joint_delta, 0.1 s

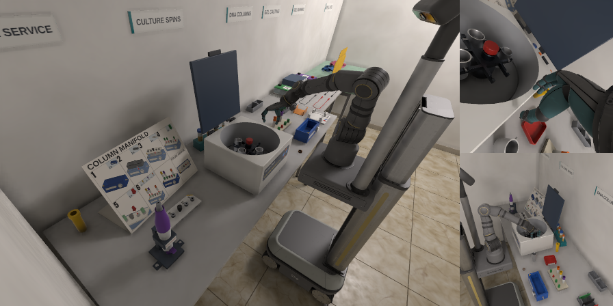R joints -107 27 -117 135 68 39 -68, 420 38 969, 0 1 -100, 97 26 0, 50, tips 13 8 104, 18 70 106, 4 71 106. Torso joints 518. Base. Camera 23 1004 1517, 44 -67 -60, -81 -58 5

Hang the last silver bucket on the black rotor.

R516409405525475558277501t500500500i500500500m500500500 B500500500
